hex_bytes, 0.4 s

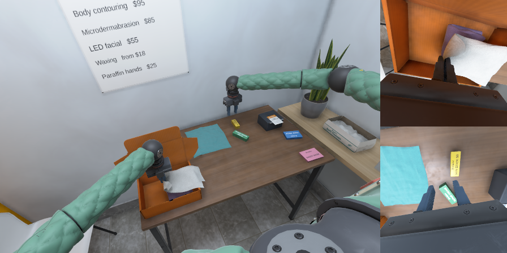R 195 714 970, 0 100 0, 91 0 41, 42. L -217 730 500, 0 100 0, 95 0 30, 3. Base. Camera 856, -7 64 77, 99 12 0

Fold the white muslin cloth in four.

8008008008008008009EA7FD6B9895800800800FFF800800800
